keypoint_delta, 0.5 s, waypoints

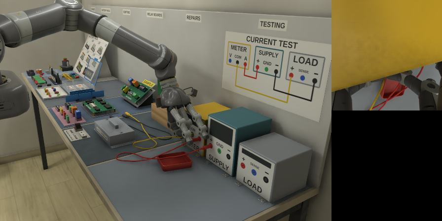R 63 445 941, 27 91 -32, 40 -41 -82, 0, tips 0 -14 160, 30 94 176, 0 7 161, -30 94 176. Base. Camera 509, 0 35 94, 100 0 0

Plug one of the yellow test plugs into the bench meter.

R504498504501502506505498499t500520486i500500500m500471477r500500500 B500500500
